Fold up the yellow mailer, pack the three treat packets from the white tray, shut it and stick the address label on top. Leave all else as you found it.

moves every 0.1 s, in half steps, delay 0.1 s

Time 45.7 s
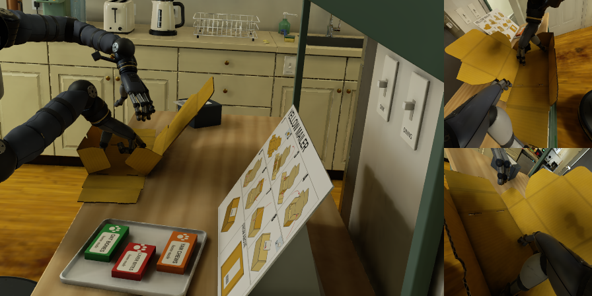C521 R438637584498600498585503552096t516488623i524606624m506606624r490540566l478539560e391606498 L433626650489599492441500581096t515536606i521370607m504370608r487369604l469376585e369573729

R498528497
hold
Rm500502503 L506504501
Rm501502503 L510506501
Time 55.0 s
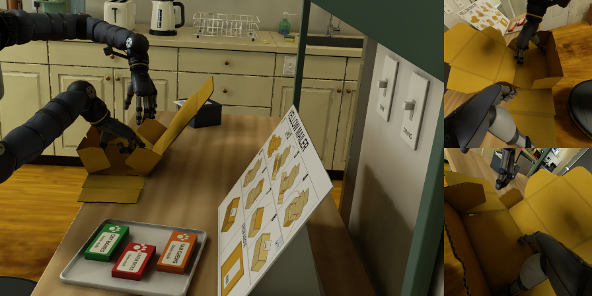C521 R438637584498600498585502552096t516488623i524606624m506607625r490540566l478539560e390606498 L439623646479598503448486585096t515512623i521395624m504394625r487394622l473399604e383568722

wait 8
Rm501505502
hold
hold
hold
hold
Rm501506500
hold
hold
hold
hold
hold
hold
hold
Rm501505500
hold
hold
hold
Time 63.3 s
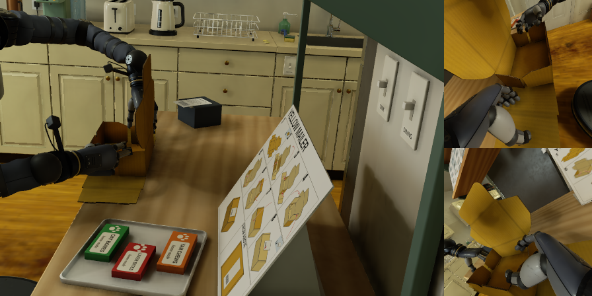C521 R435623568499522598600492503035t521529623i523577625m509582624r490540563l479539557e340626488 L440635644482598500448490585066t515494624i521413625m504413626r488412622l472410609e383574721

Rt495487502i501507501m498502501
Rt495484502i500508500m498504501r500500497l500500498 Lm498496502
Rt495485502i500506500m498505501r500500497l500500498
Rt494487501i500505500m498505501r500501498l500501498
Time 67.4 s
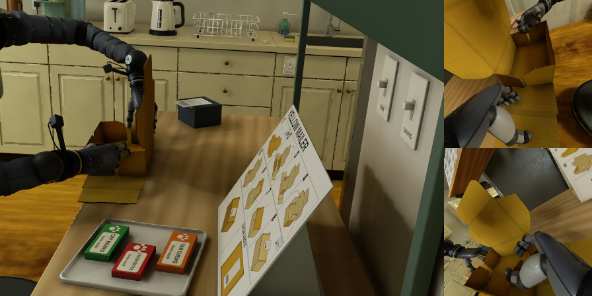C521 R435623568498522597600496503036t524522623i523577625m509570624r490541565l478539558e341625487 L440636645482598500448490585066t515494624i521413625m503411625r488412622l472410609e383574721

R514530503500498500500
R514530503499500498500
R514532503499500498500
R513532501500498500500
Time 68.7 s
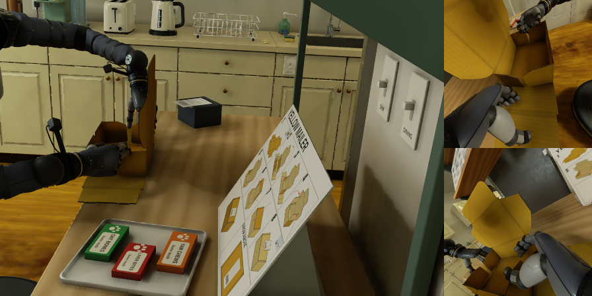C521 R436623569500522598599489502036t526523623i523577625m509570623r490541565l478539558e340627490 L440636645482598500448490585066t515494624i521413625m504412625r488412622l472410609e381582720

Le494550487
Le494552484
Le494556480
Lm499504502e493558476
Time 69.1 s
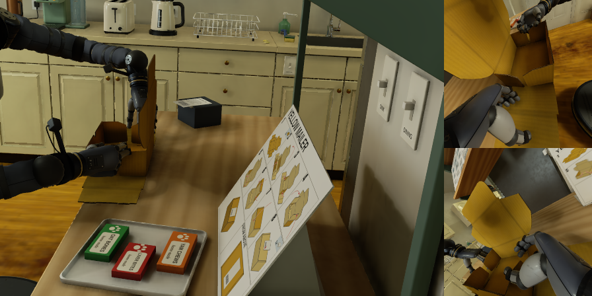C521 R436623568500522598599489502036t526523623i523577625m509570623r490541565l478539558e340627490 L440636645482598500447490584066t515494624i521413625m504412625r488412622l472410609e379592718

Le494558473
Le493560468
Le493560464
Le495560460
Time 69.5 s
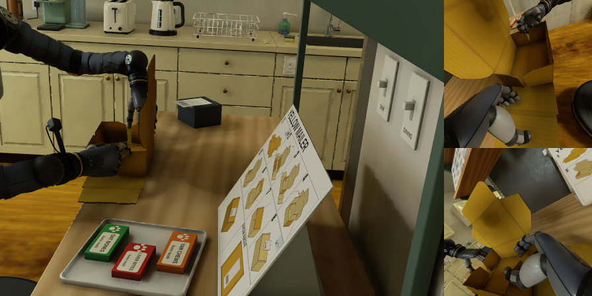C521 R436623568500522598599489502036t526523623i523577625m509570623r490541565l478539558e340627490 L440636645482598500447491585066t515494624i521413625m504411625r488412622l472410609e377604712

L502528506m500505502e494560456
Le494552456
L500528507
hold
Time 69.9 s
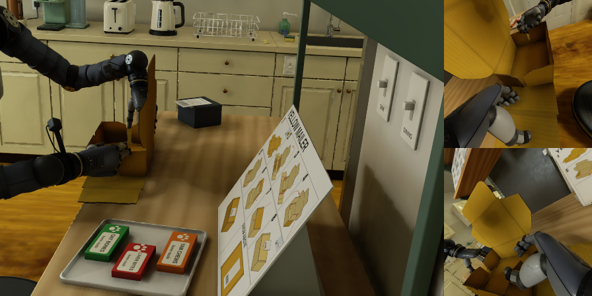C521 R436623568500522598599489502036t526523623i523577625m509570623r490541565l478539558e340627490 L440636645482598500447491585066t515494624i521413625m504412625r488412622l472410609e376614705

hold
L499506513
L499482520505498511500m499505502
L495466528491486516500m500505500e493492514
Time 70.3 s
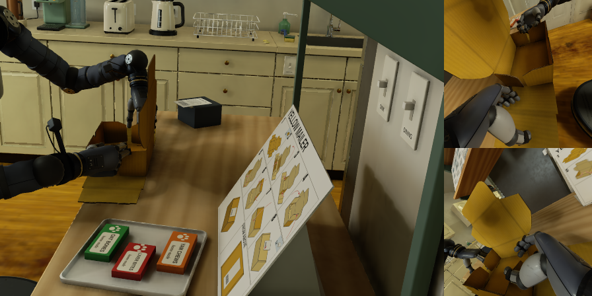C521 R436623569500522598599489502035t526523623i524577625m509569623r490541565l478539558e340627490 L439635646480598501448488584065t515494624i521413625m504414627r488412622l472410609e376613706

L483456533473472521500m500499499e468500524
L456460539460460527500m501497498e426506540
L434468542453452531500m500496499e390510547
L424486527452446532500e366518534
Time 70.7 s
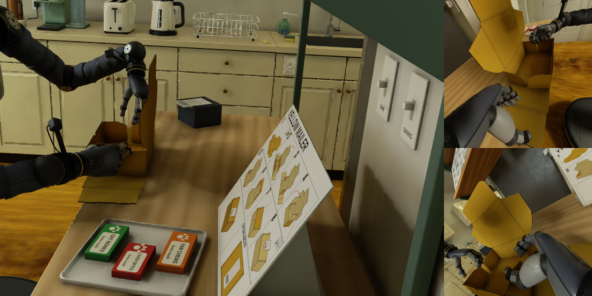C521 R436623569500522598599489502036t526523623i524577625m509569623r490541565l478539558e340627490 L430625653468591473430497571065t515494624i521413625m504414626r488412622l472410609e361614714

L425500507453444534500m500499500e356526512
L424510491457442536500e351532489
L425518481461440536500e347534465
L435522479461440536500e351532443
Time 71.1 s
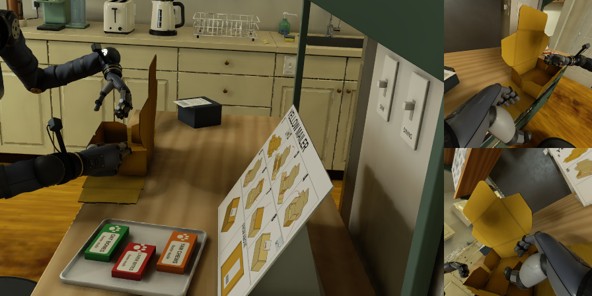C521 R436623569500522598599489502036t526523623i524577625m509570623r490541565l478539558e340627490 L414623653469569435409497541066t515494624i521413625m504413625r488412622l472410609e337619714

L451528477463442534500e363528425
L469552475464446529500
L484574472467450522500
L497584473471456514500
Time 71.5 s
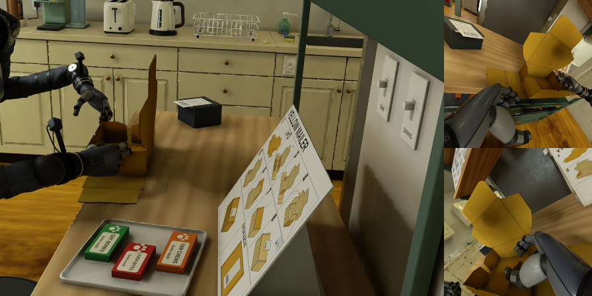C521 R436623569500522598599489502036t526523623i524577625m509570623r490541565l478539558e340627490 L403629647491541409402481501066t515494624i521413625m504413625r488412622l472410609e306625698

L508580476477462508500
L522554476483468504500
L535528474488470503500e489512447
L554514476491470504500e509514477
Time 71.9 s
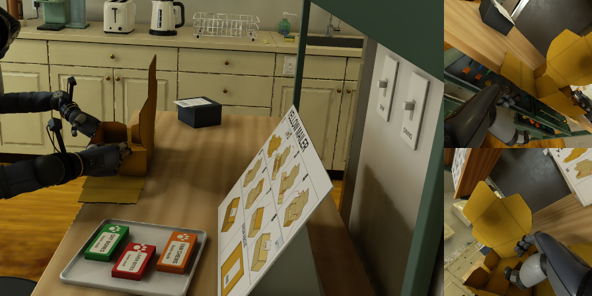C521 R436623569500522598599489502036t526523623i524577625m509570623r490541565l478539558e340627490 L405643641520522405408471474066t515494624i521413625m504413625r488412622l472410609e293629674

L565504478493472500500e524518489
L547486483495484496500e519514492
L519470489497494492500e504504495
L506462494499500491500e496498498
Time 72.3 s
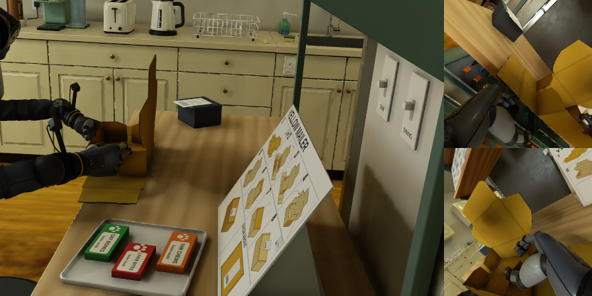C521 R436623569500522598599489502036t526523623i524577625m509569623r490541565l478539558e340627490 L415642637535517408412471461066t515494624i521413625m504413625r488412622l472410609e297632672

L504460495498504487500e499498503
L507464496502518470500e513500527
L510468501506532455500e533504545
L518466517512542449500i500501500e558512550
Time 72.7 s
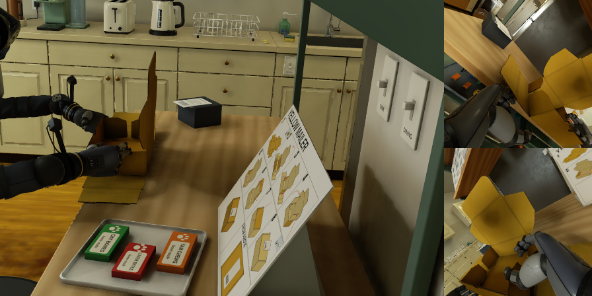C521 R436623568500522598599489502036t526523623i524577625m509570623r490541565l478539558e340627490 L414633636531512406407483467066t515494624i521412625m504413625r488412622l472410609e297632675

L524460529519546449500
L530458530522544447500
L534464525521542445500
L539468515522540442500
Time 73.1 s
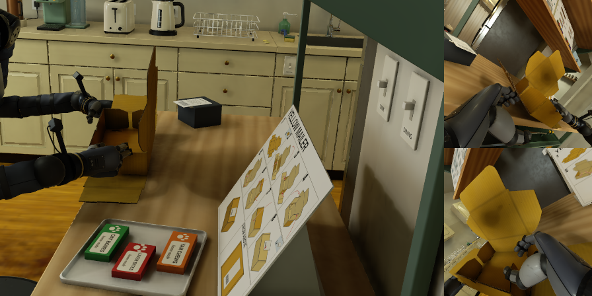C521 R437623568500522598599489502036t527523623i524577625m509571624r490541565l478539558e340627490 L417624641502520402404528504066t515494624i520414625m504413625r488412622l472410609e319636687

L543472507520538441500i502499500
L546478500520534441500
L546482493522532439500
L547484483524530438500i501497500
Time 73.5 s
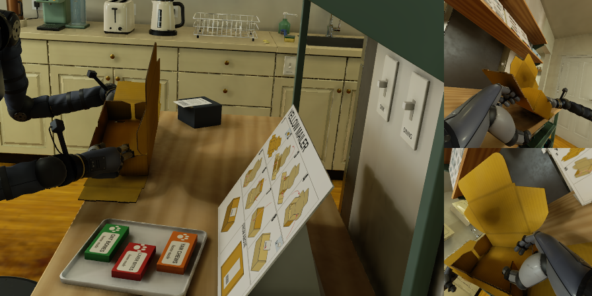C521 R437624568499522598600491503041t529521623i523577625m508577625r490541565l478539558e341627490 L426619643489538408431564535065t515494624i521415625m504413625r488412622l472410609e344636690

L547486476523526441500
L532492483515516461500
Li500499500
Li499501500
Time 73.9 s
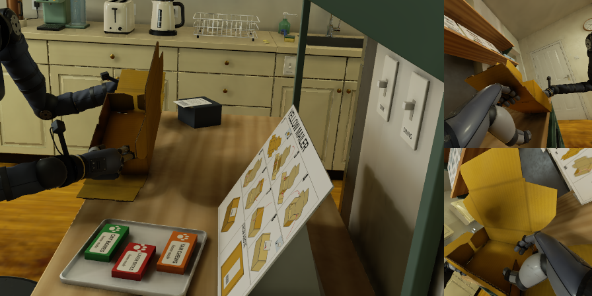C521 R438625567499522597600491503042t527521623i523577625m507577625r490541565l478539558e341627490 L433617639490553416462576553066t515494624i522412625m504413625r488412622l472410609e357634689

hold
hold
hold
L515506512499500506500
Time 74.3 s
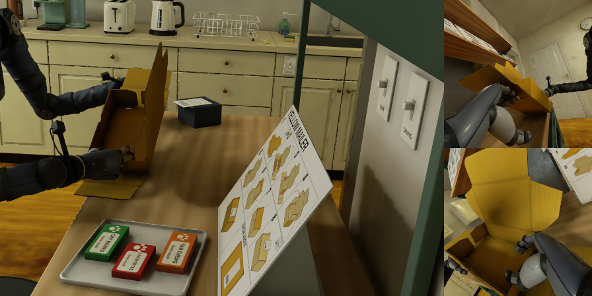C521 R437625568499522597600491503043t523520624i523577625m507578625r490541565l478539558e340627490 L433617639491553416463576553066t515494624i521413625m504413625r488412622l472410609e357634689

L527510523498500511500
R500510514 L533512528500500514500
R502506521 L532514529500500514500
R501504523 L531512528499500513500
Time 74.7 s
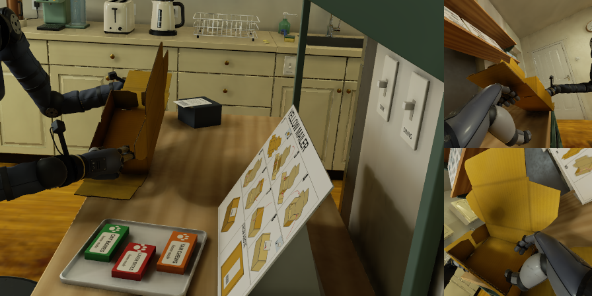C521 R437625569499522597600491503043t522520624i523577625m507578625r490541565l478539558e341627490 L439619645485552416456573552066t515494624i521413625m504413625r488412622l472410609e363631691

R501504523 L529512526499500513500
R501504523 L520508515
R501504523 L508502504499498503500
R501504523
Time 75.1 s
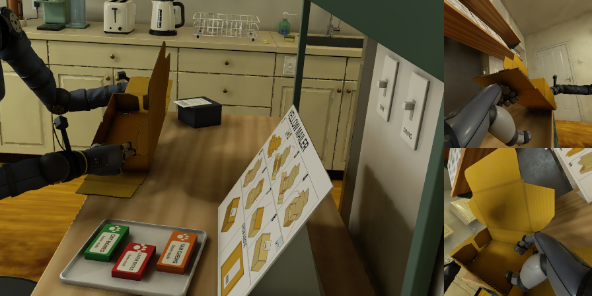C521 R438624573499523597600492503044t520519624i523577625m507578625r490541565l478539558e343627491 L443620648483550415452571551066t515494624i521413625m504413625r488412622l472410609e366629692

R501504523 L500502500500500500500
R501504523
R502504521
R500504514 L500500500
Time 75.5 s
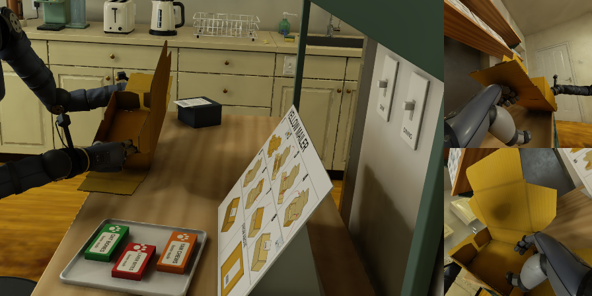C521 R438624577499522597600492503045t519518624i523577625m506578625r490541565l478539558e344628492 L443620648483550415451571551066t515494624i521413625m504413625r488412622l472410609e366629692

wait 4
Li500499500
L498500501
hold
hold
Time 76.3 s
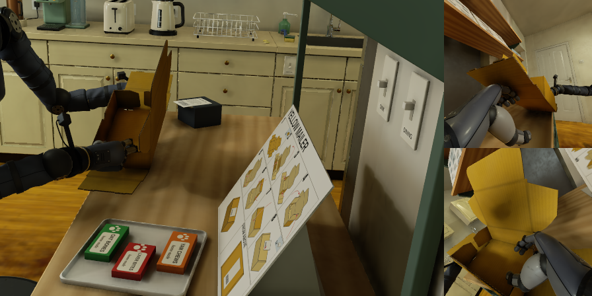C521 R438624578499522597600492503045t518518624i523577625m506578625r490541565l478539558e345628492 L442620648483550415452571551066t515494624i521413625m504413625r488412622l472410609e366629692

L500500500
hold
L498500501
R499506506t497497500i500502500m500501500l501500501 L497506509498496508500
R497506509t497495500i500504500m500503500r500500501 L493510519495490518500
R493504512t497493500i500505500m500505500 L493512522493490522500
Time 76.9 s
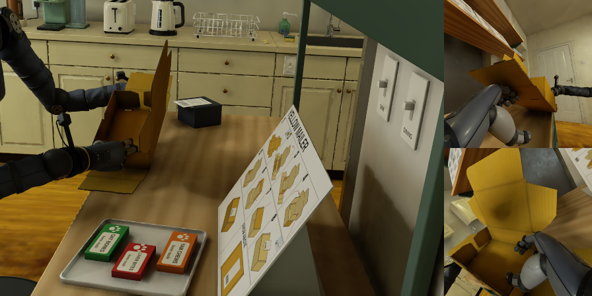C521 R438624578499522598600492503046t519517624i523578625m506578625r490541565l479539559e345628492 L442621650482548414447569550066t515494624i521412625m504413625r488412622l472410609e365630692

R494504513t496493500 L493512522493490522500i500501500
R498504511t495494500m500503500r499499501 L493512522493488522500
R501502512t494496500 L492512520493490522500
R500502514t493497500m499502500 L494512521493490522500
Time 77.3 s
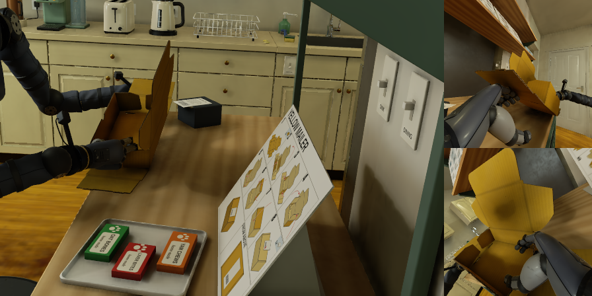C521 R437623580499522597600492503057t518511624i523582625m507583625r490540566l479539559e345628493 L440623655482539410431560540066t515494624i521413625m504413625r488412622l472410609e357631694

R500504514m499501501e506500501 L494512521496490522500
R501504512t493499500m499501501e506500501 L493510522496490522500
R501506509 L493510522493490522500i500499500
R501506512t493500500 L494510521493488522500
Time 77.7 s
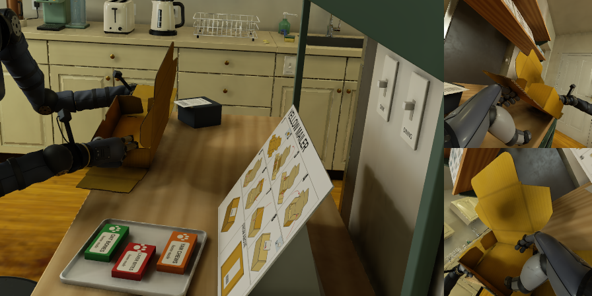C521 R437623582499522597600492503060t517509625i523582625m507584626r490540566l479539559e346628493 L438625659484532407419549531066t515494624i521413625m504413625r488412622l472410609e352632696

R501506512m499499500r500501500 L495510518494490521500
Rt495501500 L498506511496494512500
Rt498505499i500498500m500497499r500501499
Rt499510499i500495500m500495499r500500497l500500497
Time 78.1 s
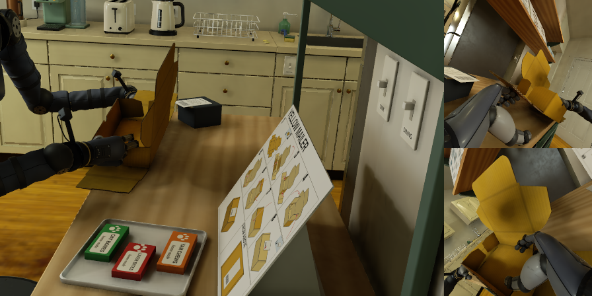C521 R437622583499522597600492503057t517511625i523582625m506584626r490540566l479539559e347628493 L437626662485528405413542526066t515494624i521413625m504413625r488412622l472410609e348632697

Rt499510499m500494499
Rt498505500i500498500m499497500r500500497
Rt497499500i500501500m499500500r500500497l501501498
Rt497496500i500503500l501501498
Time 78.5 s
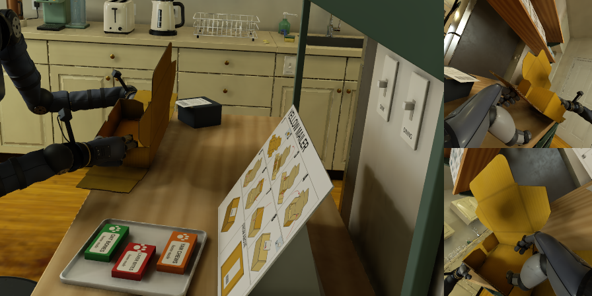C521 R437623583499522597600492503045t518519624i523578625m507579625r490540562l479540556e347629493 L437626662485528405413542526066t515494624i521413625m504413625r488412622l472410609e348632697

Rt497495500m500502500r500501498l500501498
R502514506i500502500l500499500
R501520509t497496500r500500501l500499501 Li501500500
R501522512i500501500m499501500r500500502l500499502
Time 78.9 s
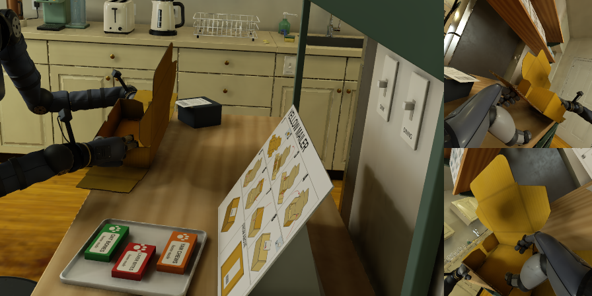C521 R437623583499522598600491503050t520516624i523581625m508581625r490541561l478540555e347629493 L437626662485528405413542526066t515494624i521413625m504413625r488412622l472410609e348632697

R501524516
R502524521i500501500r500500502l501500502
R503524522t492496500
R502522525
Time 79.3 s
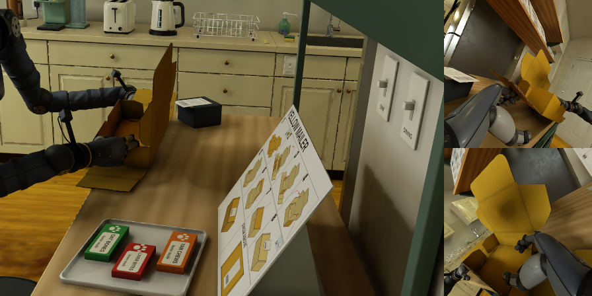C521 R437623584500522597599490502051t524516624i524582625m509582625r490541563l479539557e347630495 L437626661485528405413542526066t515494624i521413625m504413625r488412622l472410609e348632697

R502522525r500500501l500500501 L504502502
R501522526
R502522525
R504522524
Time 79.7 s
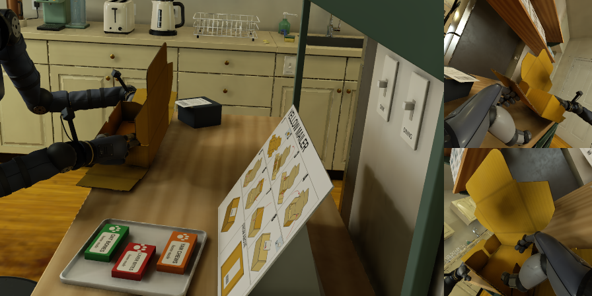C521 R438623588499522597600491503055t527512624i524582625m508582625r490541564l479539558e349631497 L437626661485528405413542526066t515494624i521413625m504413625r488412622l472410609e348632697

R504522521 Li500499500
R503520515
hold
hold
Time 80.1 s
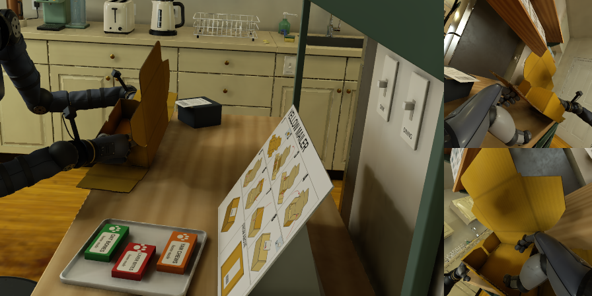C521 R438624590500523597599490502056t521511624i524582625m509583625r490540564l479539558e349632499 L437626662485528405413542526066t515494624i521413625m504413625r488412622l472410609e348632697

hold
Rm498500500r500500501
R499522510t494497500i500503500m498502500l500500501
R501522512t494493500i500508500m498507500
Rt494490500i500510500m499509501r500500501
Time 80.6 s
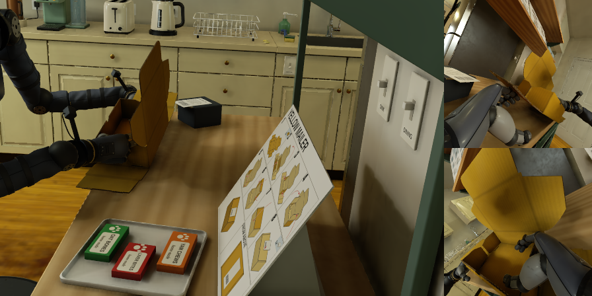C521 R438624590500524597599490502059t521510624i524583625m509585625r490540565l478539559e349632499 L437626662485528405413542526066t515494624i521413625m504413625r488412622l472410609e348632697

Rt494490500i500508500m498508501r500500501
R499522510t493491499m498506500
R501522512t491493499m497503500r500500501
R501522512t490495499m496502500r500500501
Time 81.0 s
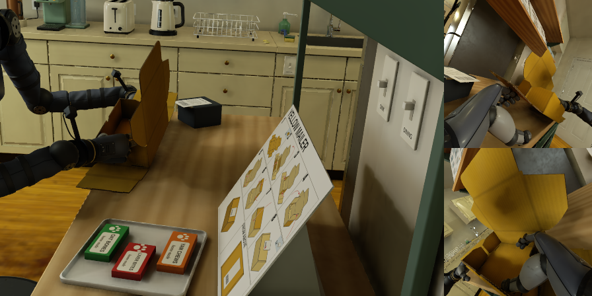C521 R438624591500524597599490502079t520500625i524593625m510595625r490540565l478539559e350632500 L437626662485528405413542526066t515494624i521413625m504413625r488412622l472410609e348632697

R501522512t490496499
R500522514t489497498m495500500r500500502
R501522519t494502500i500499500m496498500r500500501
R501524519t497507500i500496500m497495500r500500498l501500499
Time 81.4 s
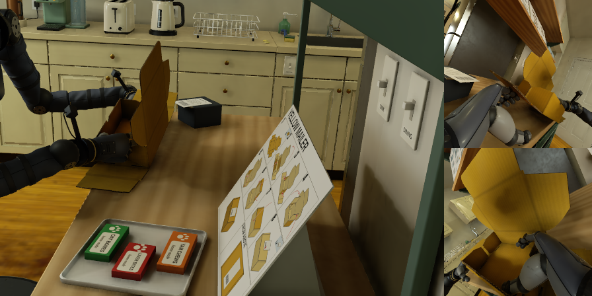C521 R439624592501524597599490502081t517499624i524593625m508596625r490540566l478539559e350633501 L437626662485528405413542526066t515494624i521413625m504413625r488412622l472410609e348632697

R501524516t498512501i500495501m498493500r500500497l501500497
Rt498510501r500500497
R498522511t497504500i500500501r500500497
Rt496499500i500502500m497497501r500500497l500500498
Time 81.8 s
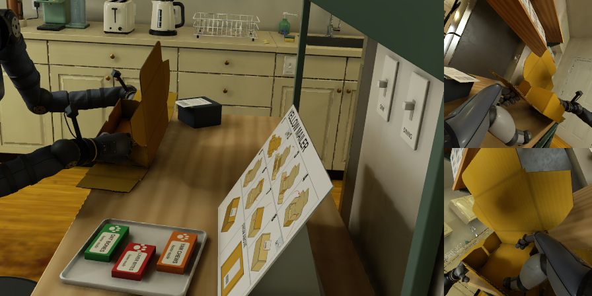C521 R439624593501524597599489502068t519508625i524588626m509593624r490540563l479539556e350633502 L437626662485528405413542526066t515494624i521413625m504413625r488412622l472410609e348632697

Rt496497500m497498501l500500498
Rt496497500i500502500m497499501r500501498l500501499
Rt496497499i500502499r500501500 L500502500t500496500i501504500m500504500r500504500l500504500
R499522513503496508500m497499500r500501501l500500501 L483504504t500494500i500506500m500507500r500507500l500508500
Rr500500502l500499502 L466508506t501490500i500505500m500503500r500506500l500506500
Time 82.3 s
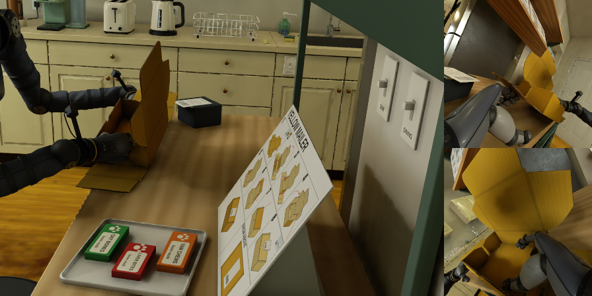C521 R439624593501525597599489502074t519504625i524591626m509594625r490541560l479540555e351633502 L436626662485528405413542526062t515492624i521415625m504415625r488414622l472413609e347632697

R498522511502498506500 L458512506t502476497i500512499m500506499r500506500l500504500
R498524511500498507500r500500502 L458514509t503463491i500519497m500510498r500505500l500504500
Rt497499500 L459516511t503464488i500521496m500514497l500503500
R498524511502498506500t497498500l501500501 L459514511t498514502i501495501m500501501
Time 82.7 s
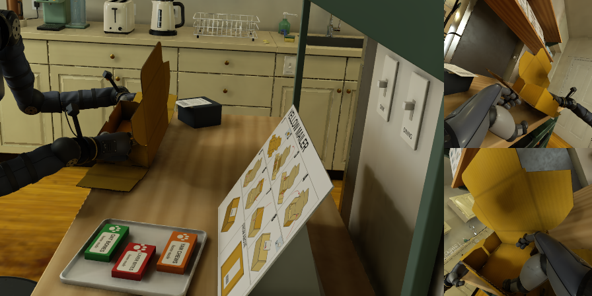C521 R439624594500527596599490503075t518503625i524592625m509594625r491540562l478539557e351634503 L427628664486528405413542526019t517462620i520432624m504424624r488422622l472420609e337632697

R499524513497498507500i500501500r499500502 L461510510i501486503e458496506
R500526514491498508500m497499501 L461506510i500487502m500493502
R500526514491498508500l500500501 L459502511m500496501
R501526512491498508500 L460498508m500499500
